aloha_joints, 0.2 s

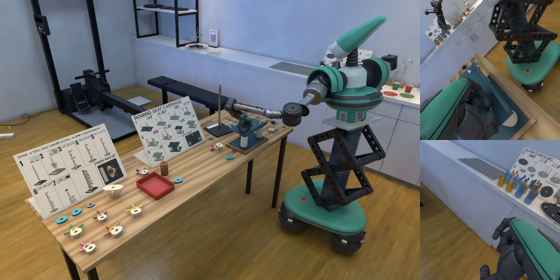R joints 116 78 -118 116 -134 63 -71, 546 -362 169, 27 22 -94, 64 -77 1, 34, tips 16 13 110, 15 80 110, 6 44 74, -10 40 66, -21 39 60. L joints -41 62 58 81 106 -106 -110, 236 583 122, 0 0 -100, -12 99 0, 1, tips 18 -36 106, 18 -60 108, 6 -44 69, -10 -40 62, -21 -39 56. Torso joints 212. Base. Camera -1008 1512 940, 76 -43 -49, -49 -87 1
[-0.722, 1.074, 1.011, 1.417, 1.859, -1.845, -1.928, 0.01, 0.018, -0.036, 0.106, 0.018, -0.060, 0.108, 0.006, -0.044, 0.069, -0.010, -0.040, 0.062, -0.021, -0.039, 0.056, 2.019, 1.364, -2.063, 2.017, -2.340, 1.094, -1.242, 0.35, 0.016, 0.013, 0.110, 0.015, 0.080, 0.110, 0.006, 0.044, 0.074, -0.010, 0.040, 0.066, -0.021, 0.039, 0.060, 0.212, 0.000, 0.000, 0.000]

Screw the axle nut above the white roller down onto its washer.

[-0.712, 1.183, 0.920, 1.374, 1.841, -1.946, -2.200, 0.01, 0.018, -0.038, 0.104, 0.022, -0.057, 0.106, 0.006, -0.044, 0.071, -0.010, -0.040, 0.063, -0.021, -0.039, 0.057, 2.020, 1.366, -2.062, 2.019, -2.339, 1.095, -1.242, 0.35, 0.016, 0.013, 0.110, 0.015, 0.080, 0.110, 0.006, 0.044, 0.075, -0.010, 0.040, 0.065, -0.021, 0.039, 0.059, 0.212, 0.000, 0.000, 0.000]
